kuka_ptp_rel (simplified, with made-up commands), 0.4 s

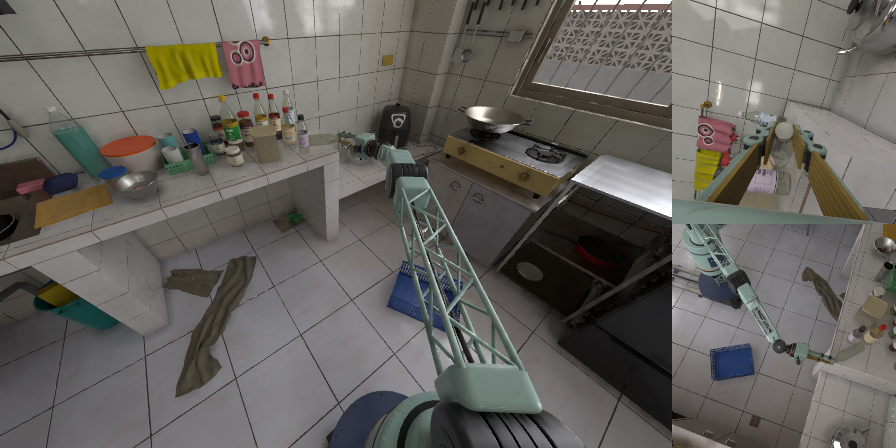R joints 6 87 24 -76 -43 151, 1405 78 877, 81 58 -11, -3 -14 -99, 32. Torso joints 16. Base. Head -4 44. Camera 62 204 1450, 72 -5 -69, -7 -100 0

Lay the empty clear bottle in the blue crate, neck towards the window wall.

PTP_REL {A1 0.44, A2 -1.81, A3 4.07, A4 2.10, A5 -0.99, A6 -3.08}
GRIP(20.5)
